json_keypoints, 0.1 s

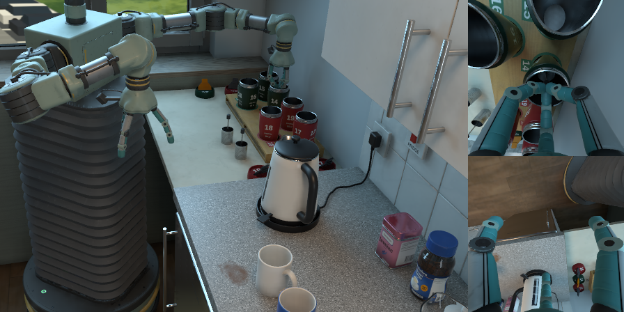R 438 -300 1124, 0 0 -100, 0 100 0, 142, tips 0 -82 147, 71 41 147, -71 41 147. L 550 529 993, 1 0 -100, 18 98 0, 0, tips 0 8 144, 7 -4 144, -8 -4 144. Base. Camera 1125 -1365 1827, -31 80 -51, 91 40 6
{"right": {"points": [438.2, -299.7, 1244.1, 438.0, -380.6, 1124.0, 438.0, -218.5, 1124.2], "thumb": [0.0, -81.8, 146.7], "index": [70.7, 40.8, 146.7], "middle": [-70.7, 40.8, 146.7]}, "left": {"points": [549.5, 529.4, 1112.9, 551.9, 539.3, 993.0, 548.3, 519.3, 992.9], "thumb": [0.0, 7.6, 144.1], "index": [6.7, -4.2, 144.4], "middle": [-8.1, -3.7, 144.5]}, "base": [0.0, 0.0, 0.000]}

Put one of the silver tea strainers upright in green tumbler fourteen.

{"right": {"points": [438.6, -299.2, 1244.0, 438.4, -380.1, 1123.9, 438.4, -218.0, 1124.1]}, "left": {"points": [549.5, 530.9, 1113.0, 554.9, 541.9, 993.1, 544.9, 519.5, 993.0], "thumb": [0.0, -4.8, 136.6], "index": [-11.8, 6.1, 131.3], "middle": [11.1, 6.4, 131.1]}}
